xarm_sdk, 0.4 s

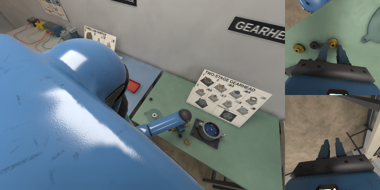R 332 -655 92, 18 -31 -93, 98 16 14, 22. L 416 107 33, 0 0 -100, 28 96 0, 31. Base. Head 52 57. Camera 73 55 852, 34 43 -84, 79 -61 0
right.set_servo_cartesian([332.3, -654.6, 92.1, 171.6, 19.3, 96.3])
right.set_gripper_position(199)
left.set_servo_cartesian([416.1, 107.5, 32.9, -179.9, 0.2, 163.7])
left.set_gripper_position(278)
base.move(0.0, 0.0, 0.0)
head.move(52.1, 56.8)

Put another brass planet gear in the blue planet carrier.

right.set_servo_cartesian([332.3, -654.7, 92.0, 171.6, 19.3, 96.3])
left.set_servo_cartesian([416.2, 107.1, 23.9, -179.9, 0.2, 163.5])
left.set_gripper_position(241)
base.move(0.2, -0.1, 0.0)
